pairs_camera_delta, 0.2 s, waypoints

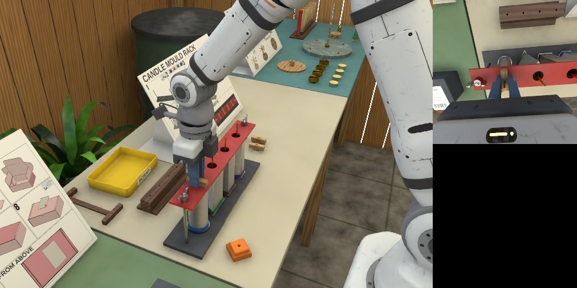R -43 77 847, 0 84 55, 41 -50 76, 14. Base. Camera 686, 1 -84 -55

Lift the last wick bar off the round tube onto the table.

position x=+0 y=-22 z=-15 grip=-14 | base forward=+0 left=+0 turn_left=+0.0
